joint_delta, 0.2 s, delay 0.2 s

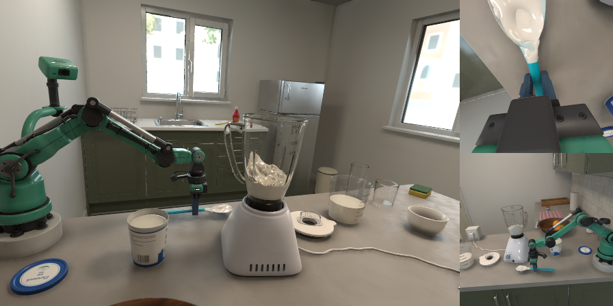R joints -3 56 123 0 90 12, 431 21 27, -1 0 -100, -15 -99 0, 15. Camera 266 -685 405, 35 90 -25, 94 -34 7

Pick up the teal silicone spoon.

R499569476503496501515
